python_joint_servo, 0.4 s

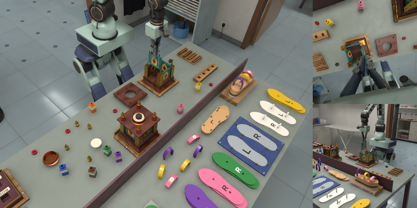R joints -20 5 -14 124 2 51 4, 387 38 1010, 0 0 -100, 0 -100 0, 3. Torso joints 353. Base. Camera 1030 -713 1746, -41 52 -75, 73 68 6
arm.servo_j([-0.342, 0.093, -0.250, 2.164, 0.032, 0.890, 0.071])
arm.gripper.move(0.003)
torso.move(0.353)
base.move(0.000, 0.000, 0.000)

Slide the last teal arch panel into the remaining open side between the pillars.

arm.servo_j([-0.334, 0.138, -0.247, 2.199, 0.050, 0.809, 0.047])
arm.gripper.move(0.000)
